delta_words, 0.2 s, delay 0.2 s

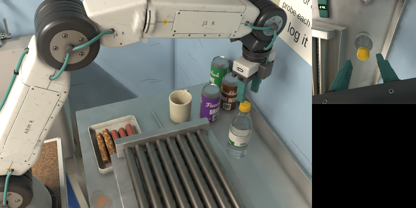R 226 592 669, 0 100 0, 76 0 65, 50. Camera 846, -3 68 73, 100 4 0

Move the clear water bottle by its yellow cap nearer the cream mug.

R left 3 down 35 cw 8
